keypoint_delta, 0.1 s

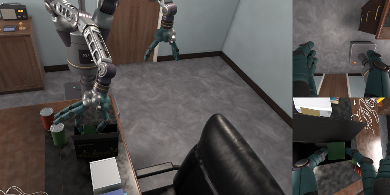R -236 996 821, -29 85 -44, -92 -37 -12, 63, tips 0 -66 232, 37 164 206, 0 25 237, -37 164 206. L 200 881 1457, -1 100 0, -95 -1 -30, 202, tips 0 120 232, 37 -117 235, 0 -117 235, -37 -117 235. Camera 1975, 7 66 74, 100 -10 0

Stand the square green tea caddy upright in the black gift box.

R497538500488494497516506500t500505500i500500500m500492498r500500500 L500500500500500500500499500i500500500m500500500r500500500
